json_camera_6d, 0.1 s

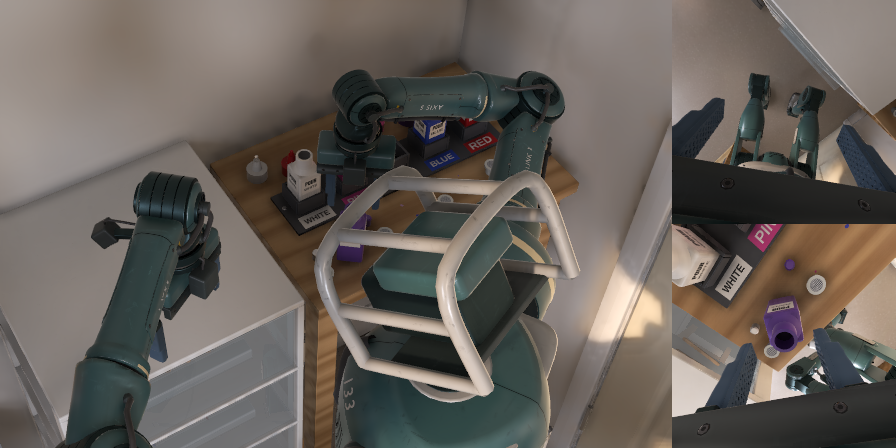R 27 -39 1607, -3 64 77, 100 8 -4, 56. L -184 111 1286, -3 64 77, 45 -68 59, 110. Base. Camera 1336, 3 -64 -77
{"right": {"position": [0.027, -0.039, 1.607], "rotation": [0.087, -0.761, 0.643, 0.996, 0.082, -0.037], "gripper": 0.056}, "left": {"position": [-0.184, 0.111, 1.286], "rotation": [-0.894, -0.360, 0.266, 0.447, -0.677, 0.585], "gripper": 0.110}, "base": [0.000, 0.000, 0.000]}

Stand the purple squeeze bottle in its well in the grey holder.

{"right": {"position": [0.027, -0.022, 1.628], "rotation": [0.142, -0.755, 0.640, 0.990, 0.124, -0.073], "gripper": 0.056}, "left": {"position": [-0.184, 0.111, 1.286], "rotation": [-0.894, -0.360, 0.266, 0.447, -0.677, 0.585], "gripper": 0.110}, "base": [0.000, 0.000, 0.000]}
